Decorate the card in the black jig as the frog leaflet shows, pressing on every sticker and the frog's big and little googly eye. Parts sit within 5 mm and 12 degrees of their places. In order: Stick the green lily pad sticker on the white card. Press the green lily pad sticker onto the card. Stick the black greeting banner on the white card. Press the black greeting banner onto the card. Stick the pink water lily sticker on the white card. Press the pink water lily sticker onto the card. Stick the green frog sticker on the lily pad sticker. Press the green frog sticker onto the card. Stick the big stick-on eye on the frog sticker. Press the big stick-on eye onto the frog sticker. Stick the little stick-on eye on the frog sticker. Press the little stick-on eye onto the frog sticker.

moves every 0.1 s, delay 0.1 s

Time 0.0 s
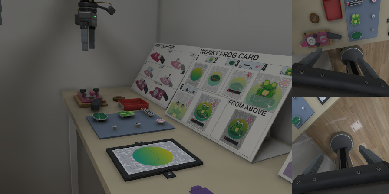C514 R413500382500600500502500400110e424417321 L444517487500600500502500400110e398433525

hold
B504500494
B513500479
L502500499 B524499461
R505502497 B530499450
R505502496 B530499451
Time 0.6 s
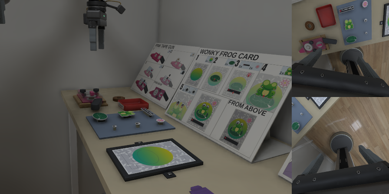C514 R418499377501600500494500400110e424417316 L457517478501600500494500400110e411433521

L501500498 B525499460
B513500478
L494498503
R495498504
L497499503
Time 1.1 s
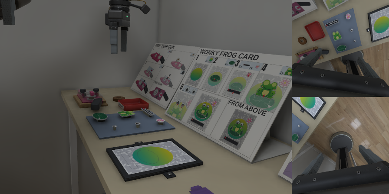C514 R425500367500600500484500401110e425418305 L474517465500600500485500401110e436433511

hold
hold
hold
hold
hold
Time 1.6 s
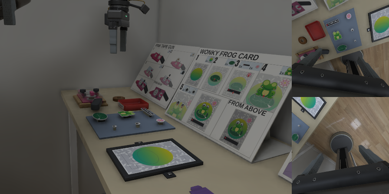C514 R425500368500600500484500401110e425417306 L474517465500600500485500401110e435433511

hold
hold
L498506498500508500470
L495513498500516500500
L492521498500519500500
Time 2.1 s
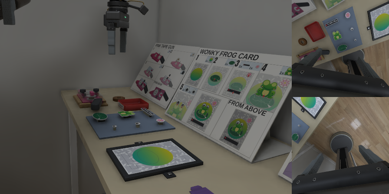C514 R425500368500600500484500401110e425417306 L473519465500600500477500403110e435433511

L491527498500519500500
L489533497500519500500
L488536496500519500500e511524505
L487537496500519500500e512526504
L487537497500518500500e512525502
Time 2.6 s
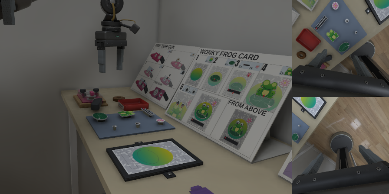C514 R425500368500600500484500401110e425417306 L467536463500600500444500417080e440442513

L487537496500518500500e513529501
L487536495499519500500e511530502
L489531496499519500500
L489525497500519500500e508522499
L491518498500519499500e505521501
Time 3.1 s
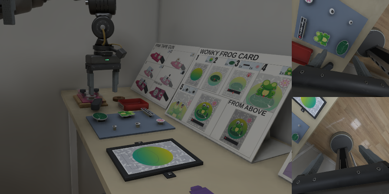C514 R425500368500600500484500401110e425417306 L461554461499600500419500441080e446456513

L493511498500517499500e503514501
L496505499500511500500
hold
hold
L500511500500499500484
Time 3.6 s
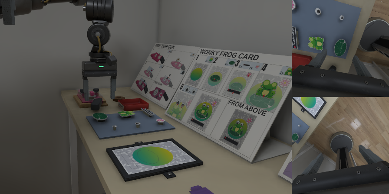C514 R425500368500600500484500401110e425417306 L458558461500600500409500459080e448462514

L500521500
L500525501500500500500
L501523501
L500519500
L500515500
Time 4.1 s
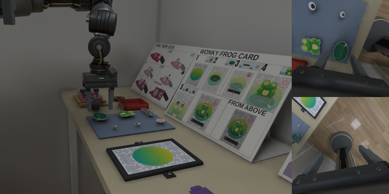C514 R425500368500600500484500401110e425417306 L458569461500600500409500459064e450469513

L500511500e500514502
L500509500e499514503
L500506500
hold
hold
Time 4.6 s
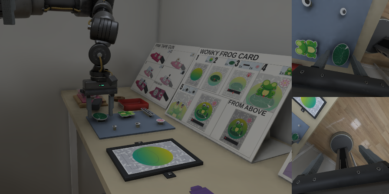C514 R425500368500600500484500401110e425417306 L459574461500600500409500459064e450475513

L499500500500500500480
hold
L500500500
hold
hold
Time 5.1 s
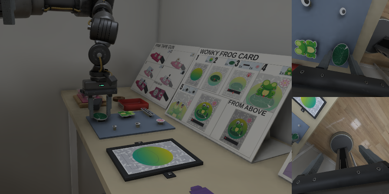C514 R425500368500600500484500401110e425417306 L458574461500600500409500459049e450475513

hold
L500499500500500500495
L500495500
L500490499
L505487491
L511485482
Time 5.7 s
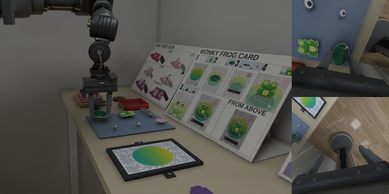C514 R425500368500600500484500401110e425417306 L459571461500600500409500459049e450474513

L517485472
L522486465
L525488460
L526490458
L527493457e519494456
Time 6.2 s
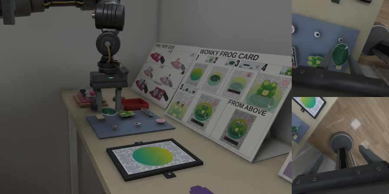C514 R425500368500600500484500401110e425417306 L470564444500600500409500459049e459469499

L526496458e516493458
L526497458
L527499457
L527501457
L527503458
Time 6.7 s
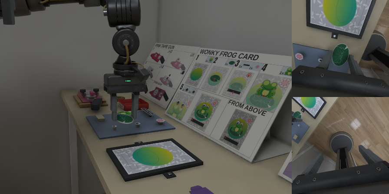C514 R425500368500600500484500401110e425418306 L484563421499600500409500459049e468467475

L527505458
L526507459
L522509464
L518510471
L512510481
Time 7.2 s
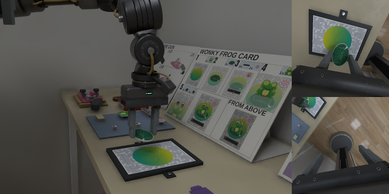C514 R425500368500600500484500401110e425418306 L498566400499600500409499459049e471471450

L508508488
L504504495
hold
hold
hold
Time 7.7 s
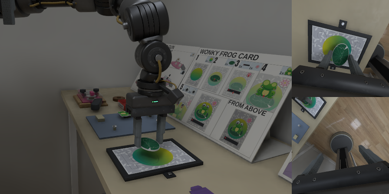C514 R425500368500600500484500401110e425418306 L501569396500600500409500459049e471475442

L500505499
L500511499
L500514499e500507496
L501513499e500507496
L500511499e501506497
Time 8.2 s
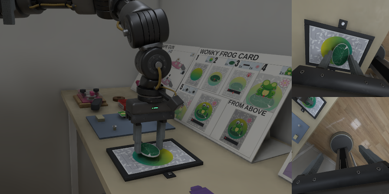C514 R425500368500600500484500401110e425418306 L501573395500600500409500459049e471477441

L500509500
L500506500
L500503500500499500510
L500501500500499500508
hold
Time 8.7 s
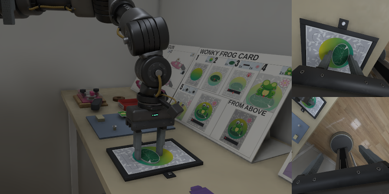C514 R425500368500600500484500401110e425418306 L501577395500600500409500458049e470480440

hold
hold
L500497500
L500494500
L500495500
L499497501
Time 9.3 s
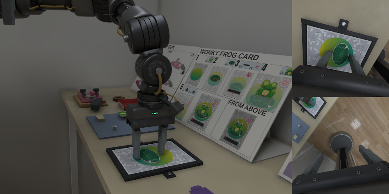C514 R425500368500600500484500401110e425418306 L501576395500600500409500458057e470479440

hold
L500499500500500500460
L500500499500500500460
L500500499500500500461
L500500500
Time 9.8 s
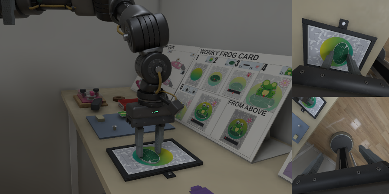C514 R425500368500600500484500401110e425418306 L501575395500600500409500458033e471479441

hold
hold
L500501500
L500503500
L500505500
L500506500
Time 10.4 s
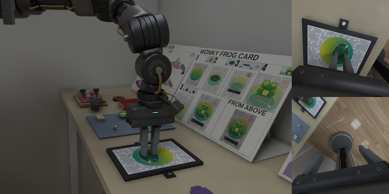C514 R425500368500600500484500401110e425418306 L501576395500600500409500458016e471479441

L499505500
hold
hold
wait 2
L499497500
L499489502
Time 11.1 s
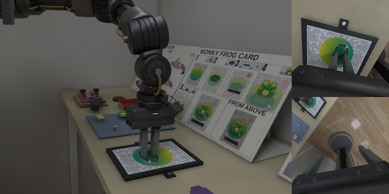C514 R425500368500600500484500401110e425418306 L501576395500600500409500458016e471480441

L501483510
L500481522500501500518
L500481536
L500482545e500482544
L500486551e497482547
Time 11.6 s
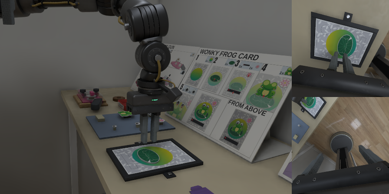C514 R425500368500600500484500401110e425418306 L501568404500600500409500459020e471473451

L501489553
L500492554
L500494554
L500497555
L500498555
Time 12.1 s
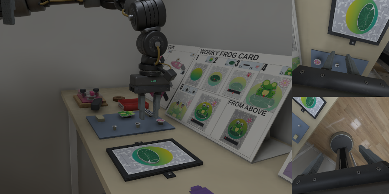C514 R425500368500600500484500401110e425418306 L501563432500600500409500459034e468467476

L500500555e486496539
L501502554e485497536
L500505554e484501535
L500507553e484504532
L501508546e486504526
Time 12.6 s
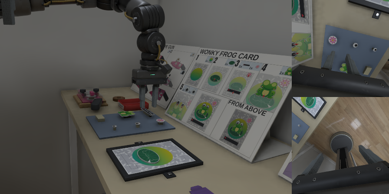C514 R425500368500600500484500401110e425418306 L501564461500600500409500459034e459467497

L500509537e488509522
L500508526e491512517
L500507517
L500504508
hold
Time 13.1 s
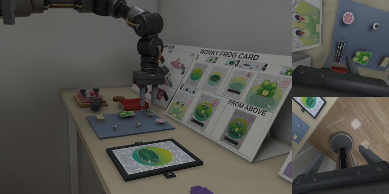C514 R425500368500600500484500401110e425417306 L501568479500600500409500459034e454471507

hold
hold
hold
L500507500500500500497
L500513500500500500497
L500514500
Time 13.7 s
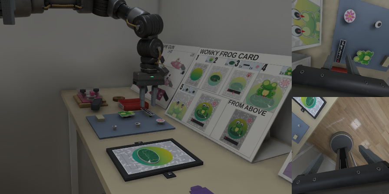C514 R425500368500600500484500401110e425417306 L500569480500600500409500459033e454472508

L501510500
L500506500
hold
hold
L500500500500500500481
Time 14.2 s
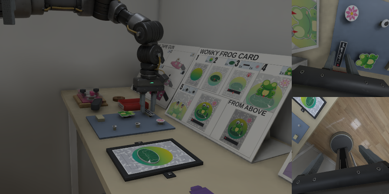C514 R425500368500600500484500401110e425417306 L501574480500600500409500459031e455475507

hold
hold
hold
L500499499
L500495499500500500494
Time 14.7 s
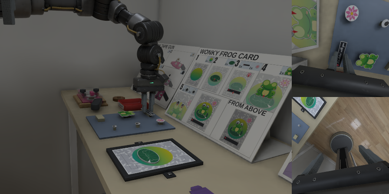C514 R425500368500600500484500401110e425417306 L501574480500600500409500459017e455475507

L500490498
L498487490
L497485479
L495485466
L494486458
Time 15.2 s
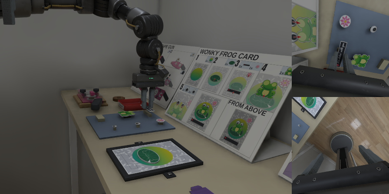C514 R425500368500600500484500401110e425417306 L500568474500600500409500459017e455472506

L493488452e513492476
L493491450e514492472
L493493449e514495470
L492495449e514499468
L492497448e514499464
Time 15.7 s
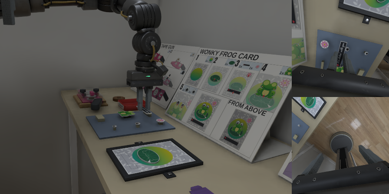C514 R425500368500600500484500401110e425418306 L497563448500600500409500459017e462469493

L492499448e513501463
L493501448e512502460
L493502449
L493504450
L493505450
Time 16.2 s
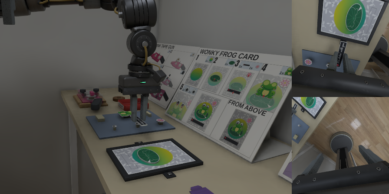C514 R425500368500600500484500401110e425417306 L493563420499600501409500459017e469469472

L493508450
L492510450
L494512457e500508459
L495512466
L497510477
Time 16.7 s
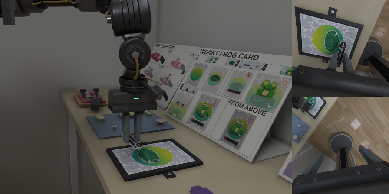C514 R425500368500600500484500401110e425417306 L490568395499600501409500459017e471474449

L498508486
L499505493
hold
hold
hold
L499506500
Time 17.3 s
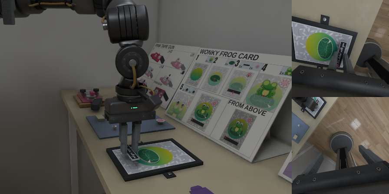C514 R425500368500600500484500401110e425417306 L489571390500600500409500459017e471477442

L499512500
L499513500
L500509500
L500506500
L500503500500500499510
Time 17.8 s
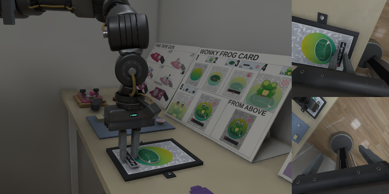C514 R425500368500600500484500401110e425417306 L489576390500600500409500459017e471480441

L500501500500500500507
hold
hold
L500499500
L500497500
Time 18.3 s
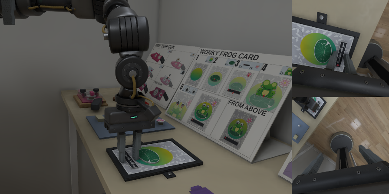C514 R425500368500600500484500401110e425417306 L489577390499600500409500459024e471481441

L500494501
L500495501
L500497500
hold
L500499500500500500482
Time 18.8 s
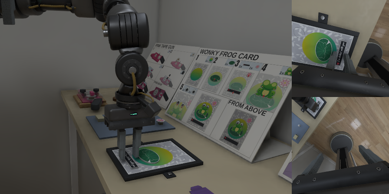C514 R425500368500600500484500401110e425417306 L489575390500600500409500459024e471480441

hold
L500500500
hold
L500501500
L500503500
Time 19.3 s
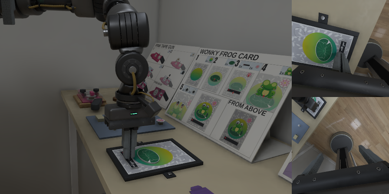C514 R425500368500600500484500401110e425417306 L489575390500600500409500459002e471480441

L499505500
L499506500
L500505500
hold
hold
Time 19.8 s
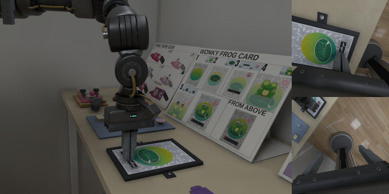C514 R425499368500600500484500401110e425417306 L489576390500600500409500459002e471481441

hold
L500497500
L501489501
L504482509
L506480519500500500540
L510480531500500500540e501481527
